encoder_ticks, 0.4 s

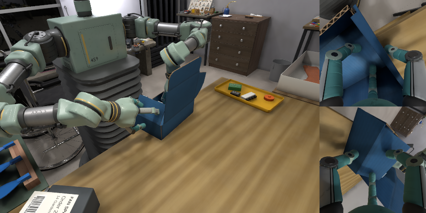R joints 74 48 -79 102 -72 62 105, 471 -67 93, -9 83 -54, -5 54 84, 67, tips 0 -43 147, 36 19 146, -36 19 146. L joints 88 28 -94 109 -131 113 136, 454 121 20, 0 12 -99, -5 99 12, 57, tips 0 37 147, 33 -17 146, -31 -17 146. Torso joints 264. Base. Camera 907 -396 485, -62 56 -56, 69 72 -5
2894,2591,1148,3210,1231,2752,3248,67,0,-43,147,36,19,146,-36,19,146,3053,2370,978,3285,552,3337,3596,57,0,37,147,33,-17,146,-31,-17,146,264,0,0,2048

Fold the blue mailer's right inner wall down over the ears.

3099,2463,982,3249,987,2854,3519,72,0,-44,147,37,22,147,-38,24,147,3043,2363,964,3288,539,3334,3605,77,0,36,146,55,-33,148,-32,-22,147,264,0,0,2048
